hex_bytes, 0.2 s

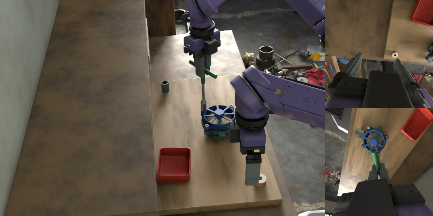R 60 767 1132, 0 100 1, -79 0 -62, 11. L 140 776 764, 0 100 0, 2 0 100, 94. Base. Camera 982, -5 62 78, 100 7 0

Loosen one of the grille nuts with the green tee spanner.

8018068008077FC2A8FF8800800800800800800000800800800
